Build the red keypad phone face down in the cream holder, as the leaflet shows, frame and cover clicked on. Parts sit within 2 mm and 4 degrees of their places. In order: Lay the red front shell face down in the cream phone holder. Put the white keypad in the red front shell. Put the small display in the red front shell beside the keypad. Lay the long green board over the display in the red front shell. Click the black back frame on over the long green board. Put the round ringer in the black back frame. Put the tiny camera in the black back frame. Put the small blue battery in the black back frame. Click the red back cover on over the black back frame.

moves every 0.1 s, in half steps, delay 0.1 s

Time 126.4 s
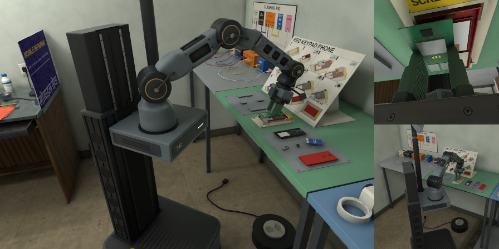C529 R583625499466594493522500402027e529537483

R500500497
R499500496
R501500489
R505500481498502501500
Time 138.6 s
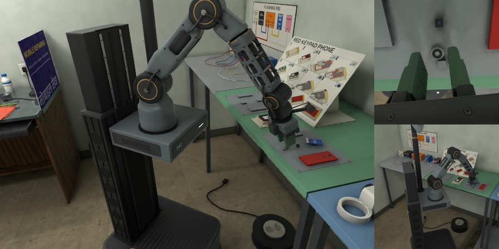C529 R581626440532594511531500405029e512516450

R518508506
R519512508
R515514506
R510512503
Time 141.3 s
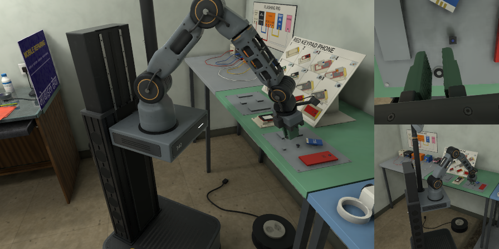C529 R586621448532594510530500405017e511514456

R514490588500504500500
R515494596502504499500
R515498596502506499500
R515500596500506500500
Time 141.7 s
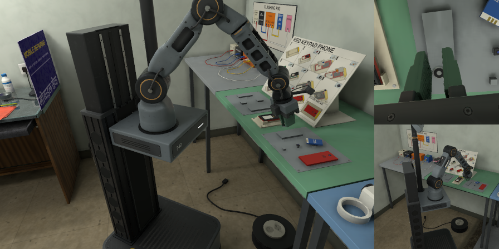C529 R589619468533594509527500404017e512514465

R515504596500504500500
R515510593500504500500
R512514580503504500500
R508516565503504500500
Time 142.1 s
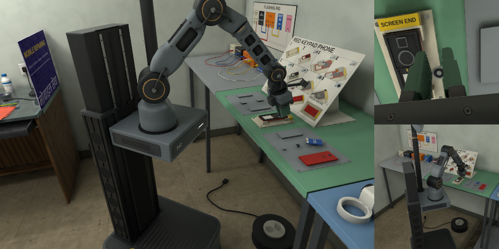C529 R592621489533594508523500403017e515518475

R506514539
R502510516
R501504504
hold
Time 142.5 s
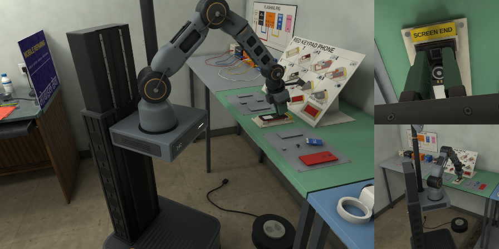C529 R593624496533594508521501402017e517520478

hold
hold
hold
R499502498
R499506498
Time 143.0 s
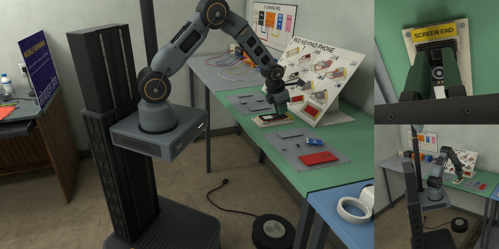C529 R593624496533594508522501402017e517520478

R500508500
R500506500
R500502500497500500506
hold
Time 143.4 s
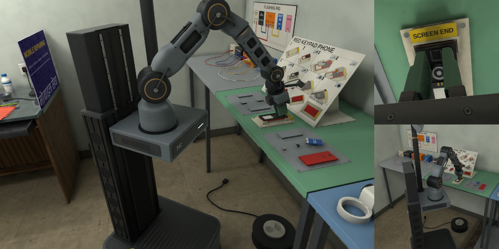C529 R593625496533594507522500402017e517520478

R500500500500500500500
hold
hold
hold
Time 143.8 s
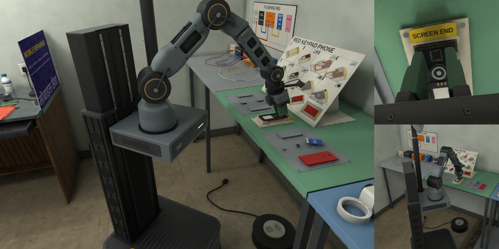C529 R593625496533594507522500402023e517520478

R500492500
R502484499
R500482497
R500484490500500500497
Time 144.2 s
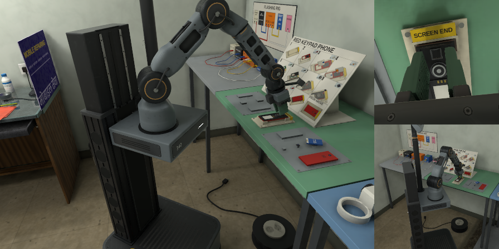C529 R593622496533594507522500402023e516519478

R498486476
R499486457
R499486434
R498488417
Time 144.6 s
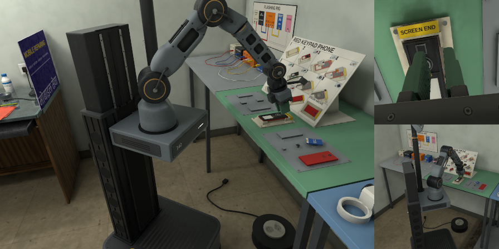C529 R593619487533594507522500402020e514517473

R498492407
R498496404
R498498404500500497500
R497502403
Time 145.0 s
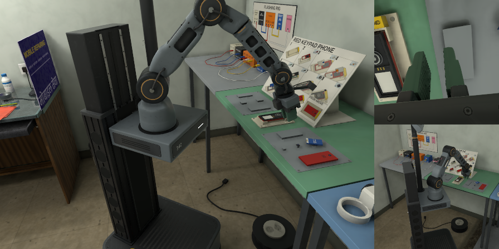C529 R593618466534594508522500402020e513515463

R496512406
R497520410
R497526423
R497528438
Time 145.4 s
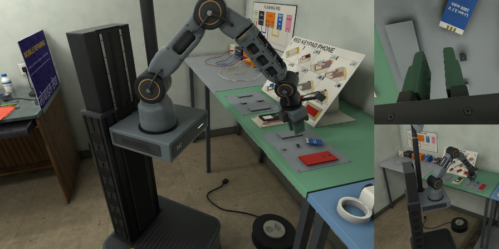C529 R592622446534594508522500402020e515518454

R499522463
R499514486
R500506497
hold
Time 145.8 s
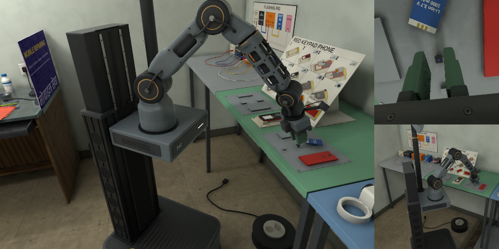C529 R592625441535594508522500402020e516520451

hold
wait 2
R503502500
R508506501
R512510503
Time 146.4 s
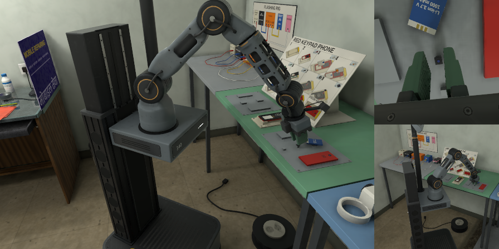C529 R593626441535594508522500402020e517520451

R512512503
R508512501500498500500
R506508501
R503504500
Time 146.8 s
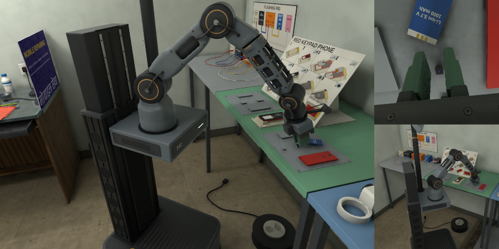C529 R595629441534594508523500403020e519523451

R500502500
hold
hold
R500500500500500500488
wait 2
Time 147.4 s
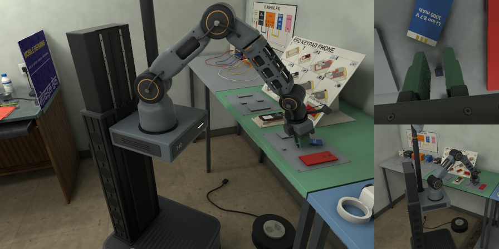C529 R595629441534594508523500403019e520523451

hold
hold
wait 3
R499488498
R500476500
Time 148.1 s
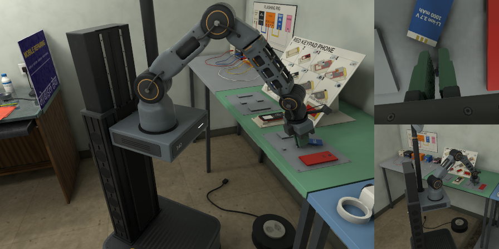C529 R595629441534594508523500403009e519522451

R500474503
R501480507
R502482522
R503478539
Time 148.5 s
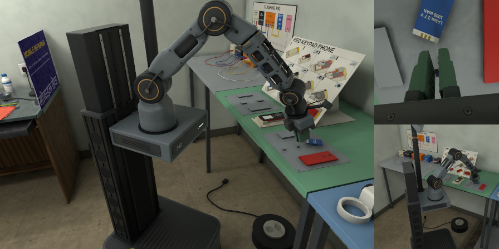C529 R595624443534594508523500403009e517520453

R505478560
R505482577
R505490590
R506494597
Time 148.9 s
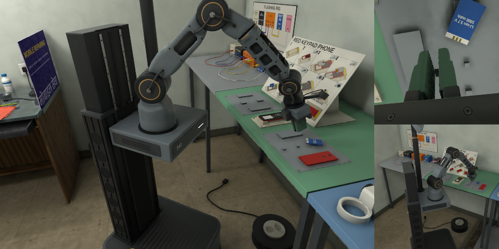C529 R596619457534594508523500403009e516517461

R507498599502502499500
R507500599
R506504597
R506510595
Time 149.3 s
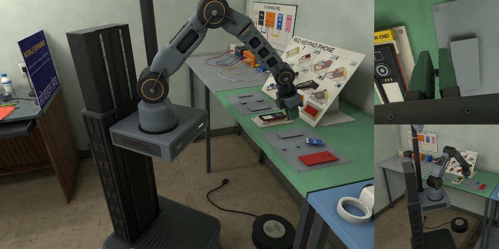C529 R597619480535593508522500402009e516518471

R506514582
R505516567
R502514542
R501510517
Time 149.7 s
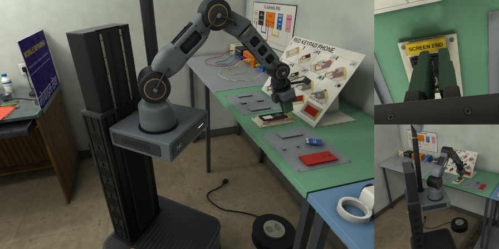C529 R599623497535593508522500402009e519522478

hold
hold
hold
R500500500
R500502500
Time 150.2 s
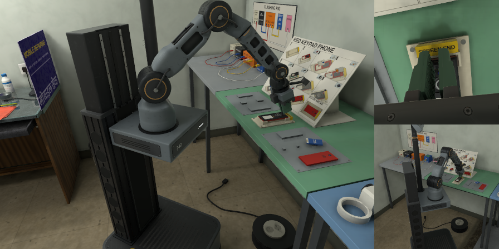C529 R599623498535593508522500402009e519522478

R500506500
R500508500
R502506499
R500504500500500500506
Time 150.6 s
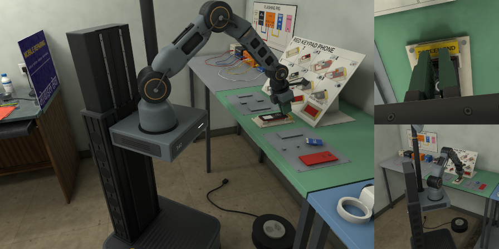C529 R599624498535593508522500402009e519523479

hold
hold
hold
hold
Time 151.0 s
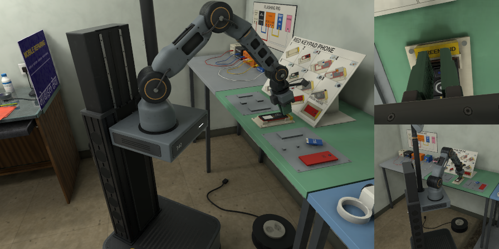C529 R599625498535593508522500402015e520523479

hold
R500492500
R502486499
R500484497500496503500
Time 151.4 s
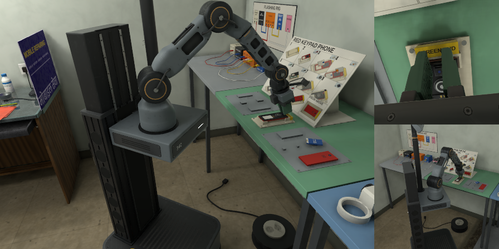C529 R599623498535593508522500402015e519522478

R501484492498488504530
R504484479496470508500
R505486465496450514500
R507490454492436516500
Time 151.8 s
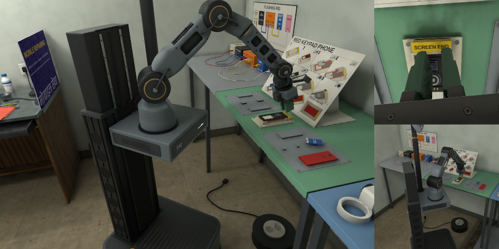C529 R599620493526596513543500410021e520522475

R507492448488426517500
R506494444485422517500
R508496443483422514500
R508498443480422511500
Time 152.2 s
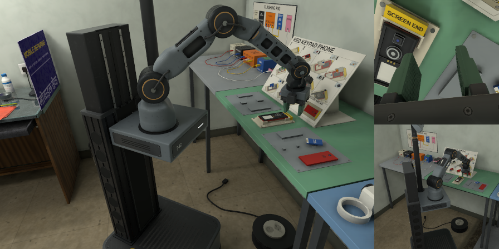C529 R601618481507599511586500449045e525527470

R510500441481422508500
R511500440480422503500
R513500439477422500500
R512500442478422497500
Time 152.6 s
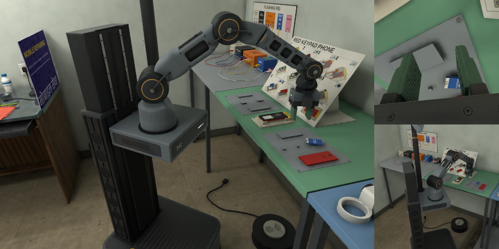C529 R603618468501600497600499507045e527531467

R514502443478422495500
R517504441480422491500
R516508444483422488500
R518512445483422485500
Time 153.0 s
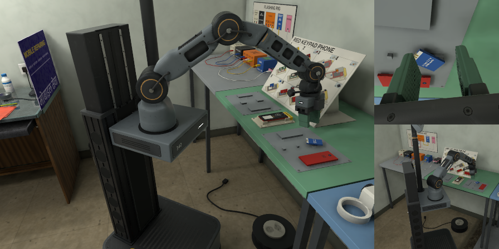C529 R607620455513598485578499562045e527530463

R517516448485424484500
R514520453489434483500
R511520463493446485500
R508514478495466491500
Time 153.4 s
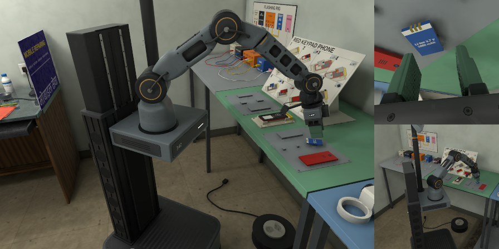C529 R610624444532594488537499593045e525529458

R503508490498486497500
hold
R500502500
hold
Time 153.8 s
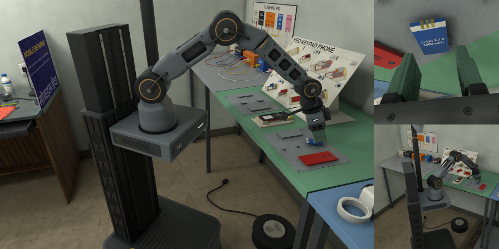C529 R611625443534593489532500595045e526529457

hold
R500500500
R500502500
R500508500
R499512498
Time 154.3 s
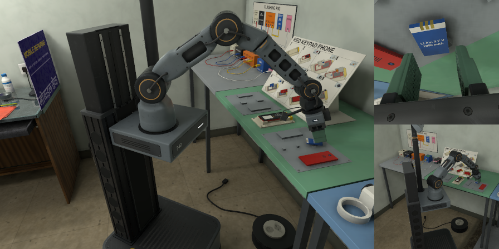C529 R611626443534593489532500595045e526530457

R499512498
R500512500
R500508500
R500504500
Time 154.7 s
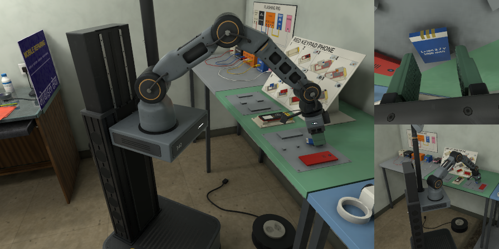C529 R611628443534593489532500595045e527531457

hold
R500500500502500499485
hold
hold
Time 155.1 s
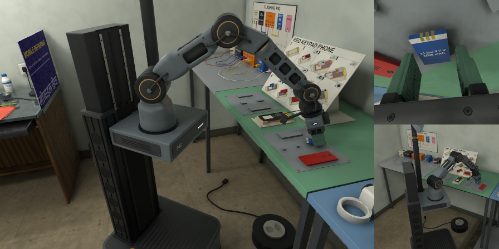C529 R611628443535593489532499595045e527531457

hold
hold
hold
hold
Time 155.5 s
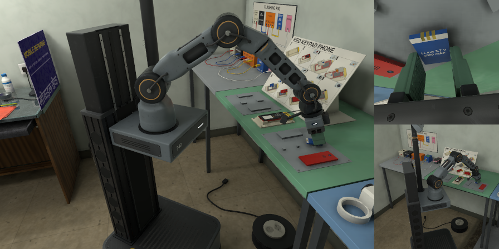C529 R611628443535593489532499595033e527531457

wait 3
R500488500
R500476500
R498474501500502500500
R495480507498508501500
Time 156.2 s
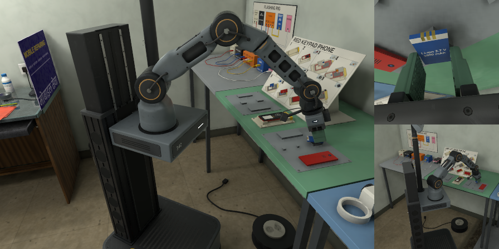C529 R610624443534593489533499594033e525529457

R487482516498526501500
R482480525500544500500
R475480536500558500500
R467482542500570500500
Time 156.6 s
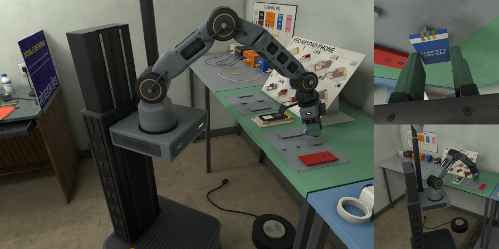C529 R606620448529593479559500580033e523525462

R463488547500578500500
R462494548500580500500
R460498550501580502500
R460498550501582502500
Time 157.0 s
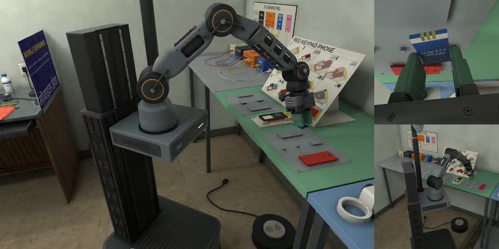C529 R598618459512593467595499533033e522524470

R461498551498582501500
R460502552498580501500
R460502552501580502500
R461500554503582500500
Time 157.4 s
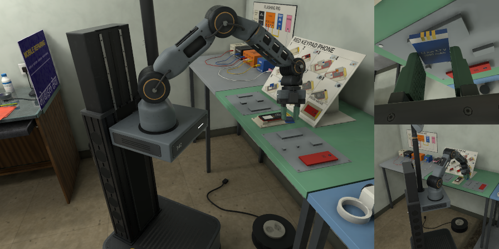C529 R588618472487594467593500464033e524527475

R462502556500582500500
R461506557500580500500
R461510557502580499500
R463512553503578500500
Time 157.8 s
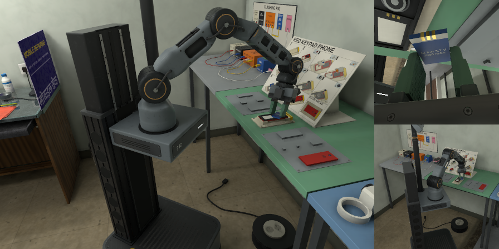C529 R580619483473594478561499421033e524528479

R469514548501570502500
R476514540500556500500
R484512525502534499500
R493508511503516500500
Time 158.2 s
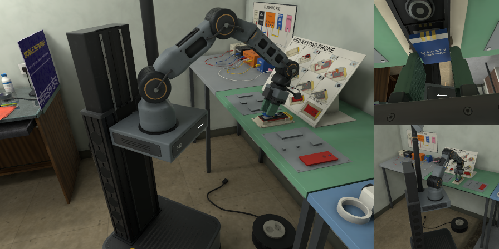C529 R575622492466594491524499403033e524528480

hold
hold
R500500500
hold
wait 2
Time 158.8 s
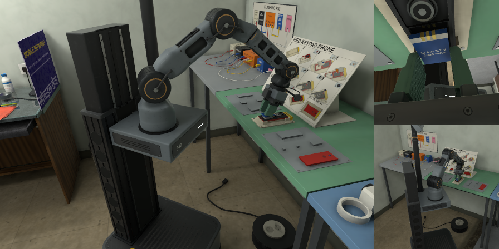C529 R575623492466594493522500402033e524529480

R500502500
R500504500
R499506498
R499508498
R500508500
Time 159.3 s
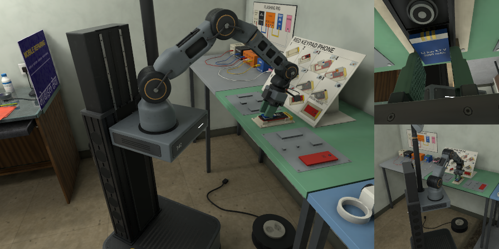C529 R574624492466594493522500402033e524529480

R500506500
R500504500499500498507
hold
R500500500500500500500
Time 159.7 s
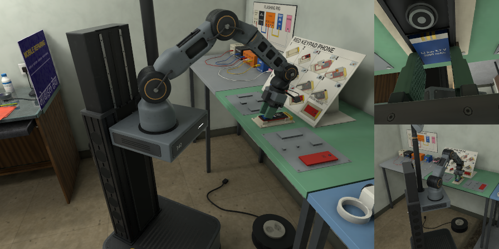C529 R574625492466594492522500402033e525529480

hold
hold
hold
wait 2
R500492500
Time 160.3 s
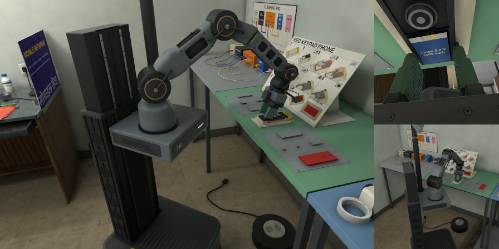C529 R574625492466594492522500402040e525530480

R500484500
R502482496
R504484489500500497520
R512486473502500493500
